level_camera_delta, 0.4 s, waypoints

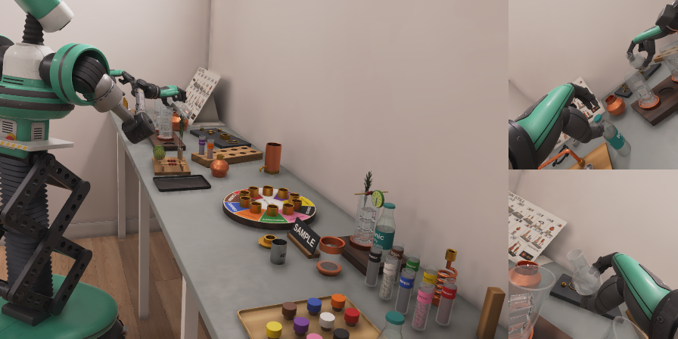R -321 400 2163, 40 76 51, 68 -62 40, 48, tips 16 13 124, 24 76 125, 7 76 125, -10 43 56, -22 42 51. L -586 378 2319, 57 81 9, -80 58 -15, 40, tips 15 -19 124, 24 -75 125, 6 -75 125, -10 -40 66, -21 -39 60. Base. Camera 568, 2 30 95, 100 -7 0

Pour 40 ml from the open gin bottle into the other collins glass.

R493504508500502500485t500531493i499488498m500484495r500500500l500500500 L499499500500500501499t500501500i500500500m500500500l501500499 B500500500
